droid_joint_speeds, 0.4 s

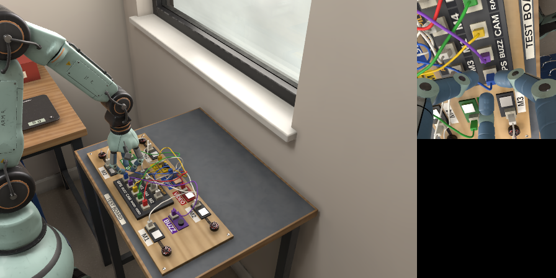R joints 13 1 134 4 36 -132, 295 -72 102, 0 0 -100, -43 90 0, 21, tips 0 -19 147, 16 9 147, -16 10 147. Torso joints 228. Base. Camera -310 -828 934, 64 46 -61, 59 -81 0

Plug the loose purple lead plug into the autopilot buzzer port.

[-0.13, 0.02, -0.01, -0.05, -0.02, 0.84, 0.85, 0.000, 0.000, 0.000, 0.000, 0.000, 0.000, 0.000, 0.000, 0.000, 0.000, 0.000, 0.000, 0.000]
